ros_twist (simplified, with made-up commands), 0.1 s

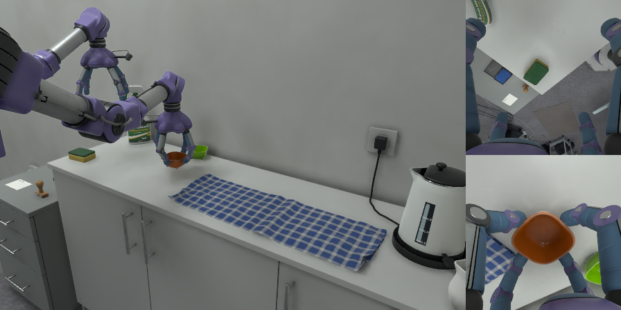R 749 -128 72, 0 1 -100, 100 -4 0, 74, tips 0 -47 178, 47 0 178, 0 47 178, -47 0 178. L 753 194 274, 0 0 -100, -16 -99 0, 195, tips 0 110 179, 110 0 179, 0 -110 179, -110 0 179. Camera -331 -893 600, 84 41 -37, 44 -90 0

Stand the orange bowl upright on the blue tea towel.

right_twist: {linear: {x: 0.002, y: 0.000, z: 0.063}, angular: {x: 0.00, y: 0.00, z: 0.00}}
right_gripper: {position: 0.060}
right_thumb: {thumb_x: 0.000, thumb_y: 0.000, thumb_z: 0.000}
right_index: {index_x: 0.000, index_y: 0.000, index_z: 0.000}
right_middle: {middle_x: 0.000, middle_y: 0.000, middle_z: 0.000}
right_ring: {ring_x: 0.000, ring_y: 0.000, ring_z: 0.000}
left_twist: {linear: {x: 0.000, y: 0.000, z: 0.000}, angular: {x: 0.00, y: 0.00, z: 0.00}}
left_gripper: {position: 0.195}
left_thumb: {thumb_x: 0.000, thumb_y: 0.000, thumb_z: 0.000}
left_index: {index_x: 0.000, index_y: 0.000, index_z: 0.000}
left_middle: {middle_x: 0.000, middle_y: 0.000, middle_z: 0.000}
left_ring: {ring_x: 0.000, ring_y: 0.000, ring_z: 0.000}
